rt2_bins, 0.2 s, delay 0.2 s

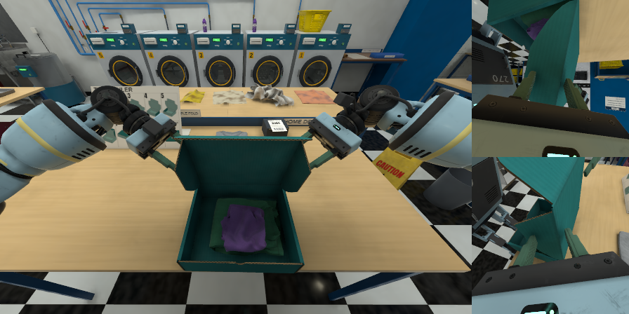R 484 -161 245, -29 79 -54, 88 44 16, 56. L 487 131 240, -32 -78 -54, 87 -47 16, 56. Base. Head 0 42. Camera 190 0 516, 74 0 -67, 0 -100 0

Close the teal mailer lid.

0 129 132 128 128 128 128 126 128 124 128 128 128 128 124 128 128 128 128 128
